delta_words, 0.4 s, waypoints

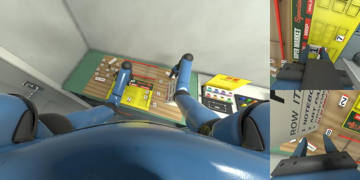R 367 718 502, -10 99 -2, -97 -10 -22, 54. L -59 720 435, 0 100 0, -24 0 -97, 39. Base. Camera 1668, 0 90 44, 100 0 0

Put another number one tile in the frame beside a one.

R right 115 up 15 away 54 tipaway 11 ccw 7 tipright 3 L right 3 up 1 near 1 cw 3 close 9 B500500500
